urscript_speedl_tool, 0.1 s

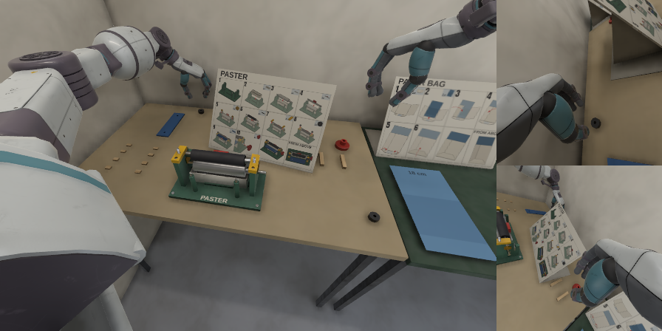R 340 234 486, -2 100 2, -43 -2 90, 34, tips 21 31 153, 34 85 155, 9 85 154. L -239 446 921, -1 99 12, -97 2 -26, 48, tips 22 -24 153, 34 -92 155, 9 -92 155. Base. Head 47 45. Camera 1349, 0 71 71, 100 0 0

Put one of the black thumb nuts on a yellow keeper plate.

speedl(in_tool([0.000, 0.000, 0.000, 0.00, 0.00, 0.00]), a=5) # right
rq_move(182) # right
set_thumb([0.000, 0.000, 0.000]) # right
set_index([0.000, 0.000, 0.000]) # right
set_middle([0.000, 0.000, 0.000]) # right
speedl(in_tool([0.018, 0.004, 0.084, 0.00, 0.00, 0.00]), a=5) # left
rq_move(153) # left
set_thumb([0.000, 0.000, 0.000]) # left
set_index([0.000, 0.000, 0.000]) # left
set_middle([0.000, 0.000, 0.000]) # left
set_base([0.000, 0.000, 0.00])
set_head([0.00, 0.00])
